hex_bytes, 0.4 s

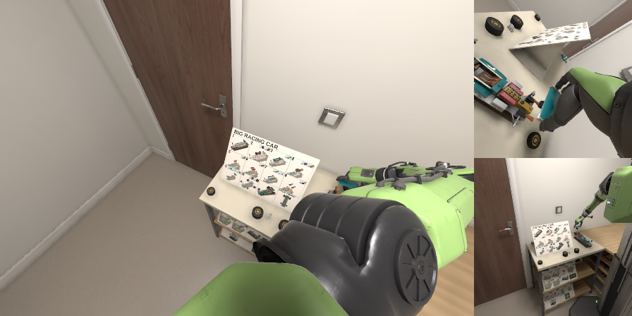R 505 692 396, 13 96 24, -89 0 46, 54, tips 15 0 125, 15 93 126, 6 45 63, -11 43 56. Base. Head -38 52. Camera 848, 0 79 61, 100 0 0

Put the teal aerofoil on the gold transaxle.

8908049DB80080080098C800800800800800800800800800800800800800800800800800
